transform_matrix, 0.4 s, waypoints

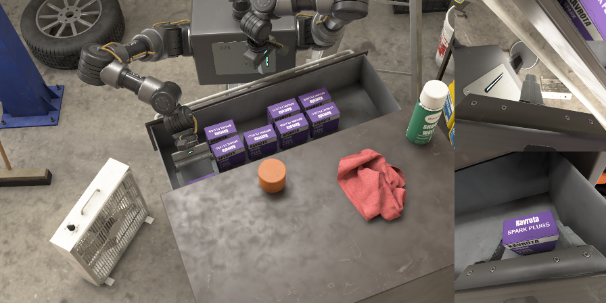R 639 -132 1400, 79 29 -54, 34 -94 0, 93. L 232 60 1436, -4 7 -100, 77 -63 -7, 0. Camera 1427 63 2869, -52 -7 -85, 0 100 -8
right matrix: 0.506 0.344 0.791 0.639 0.184 -0.939 0.291 -0.132 0.842 -0.002 -0.539 1.400; gripper: 0.093
left matrix: 0.634 0.773 -0.037 0.232 0.773 -0.631 0.069 0.060 0.030 -0.073 -0.997 1.436; gripper: 0.000

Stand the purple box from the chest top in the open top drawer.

right matrix: 0.506 0.344 0.791 0.639 0.184 -0.939 0.291 -0.132 0.842 -0.002 -0.539 1.398; gripper: 0.110
left matrix: 0.634 0.772 -0.038 0.232 0.773 -0.631 0.070 0.060 0.030 -0.073 -0.997 1.436
